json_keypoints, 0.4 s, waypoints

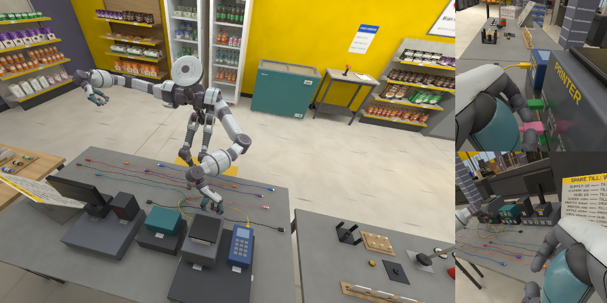R 445 -520 344, -21 74 -65, 96 26 -1, 8, tips 24 38 133, 26 78 136, 9 55 93. L 994 434 114, 62 12 -77, 12 -99 -5, 3, tips 25 -40 134, 27 -72 136, 9 -56 79. Base. Camera 1442 536 1013, -74 -10 -67, -20 98 9
{"right": {"points": [470.0, -608.4, 421.2, 432.0, -523.8, 343.9, 458.7, -516.5, 343.7], "thumb": [24.3, 38.3, 133.0], "index": [26.2, 78.0, 135.5], "middle": [8.7, 54.6, 92.7]}, "left": {"points": [918.6, 420.2, 206.4, 994.9, 422.7, 113.1, 992.2, 445.5, 114.3], "thumb": [25.1, -40.5, 134.0], "index": [26.8, -71.9, 136.1], "middle": [8.7, -55.8, 78.7]}, "base": [0.0, 0.0, 0.000]}

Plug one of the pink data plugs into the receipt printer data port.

{"right": {"points": [469.7, -608.1, 421.6, 431.6, -523.5, 344.2, 458.5, -516.1, 344.1], "thumb": [24.4, 38.4, 133.0], "index": [26.1, 77.9, 135.5], "middle": [8.7, 54.7, 92.8]}, "left": {"points": [910.0, 421.2, 206.4, 985.8, 424.6, 112.9, 983.5, 444.5, 113.9], "thumb": [28.7, -66.6, 118.9], "index": [32.4, -48.0, 120.5], "middle": [8.8, -55.8, 78.6]}, "base": [-0.2, 0.0, 0.000]}
